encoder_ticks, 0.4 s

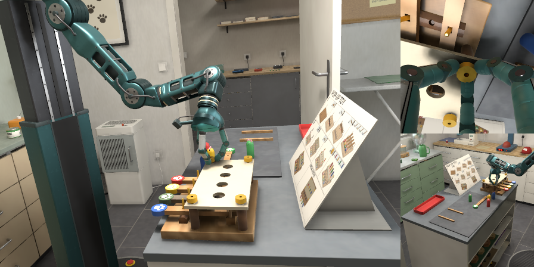R joints -17 31 73 -41 -107 -92, 538 71 110, 0 0 -100, -13 99 0, 21, tips 0 -20 152, 17 10 151, -14 8 151. Torso joints 768. Base. Camera 1058 -725 466, -55 79 -28, 83 54 -10
1851,2405,2879,1578,826,1004,21,0,-20,152,17,10,151,-14,8,151,768,0,0,2048

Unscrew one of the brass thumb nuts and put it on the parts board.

1877,2284,3086,1739,1114,470,5,0,-12,148,7,4,147,-6,3,146,768,0,0,2048
